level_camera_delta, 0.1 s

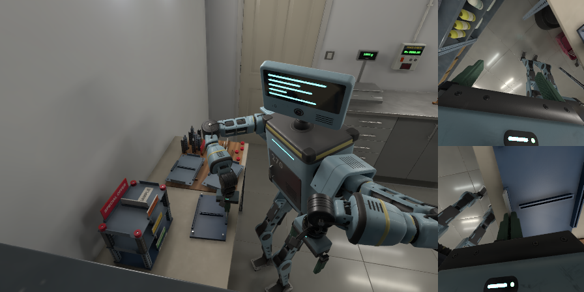R 39 957 785, -1 100 0, -99 -1 12, 3. L 276 715 410, 0 100 0, -37 0 93, 110. Base. Camera 1032, 0 58 82, 100 0 0

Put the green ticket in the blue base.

R500502501500500500497 B500500500
